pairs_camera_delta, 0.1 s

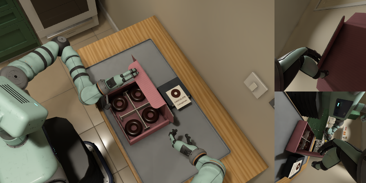R 168 167 999, 13 -47 87, -97 -25 1, 32, tips 13 17 104, 17 62 105, 3 62 105. L -18 -69 1077, 77 -37 52, -42 33 85, 35, tips 13 -17 104, 18 -67 105, 4 -63 106. Base. Camera 1192, 1 -41 -91

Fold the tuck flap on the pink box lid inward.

R: position x=+7 y=-22 z=-3 rotation rx=+2.4 ry=+0.3 rz=-7.8 grip=+1 thumb thumb_x=+0 thumb_y=+0 thumb_z=+0 index index_x=+0 index_y=-1 index_z=+0 | L: position x=-4 y=-7 z=+10 rotation rx=+2.3 ry=-5.4 rz=+6.9 grip=-15 thumb thumb_x=+0 thumb_y=+0 thumb_z=+0 index index_x=-1 index_y=+8 index_z=+0 middle middle_x=+0 middle_y=+5 middle_z=-1 | base forward=+0 left=+0 turn_left=+0.0
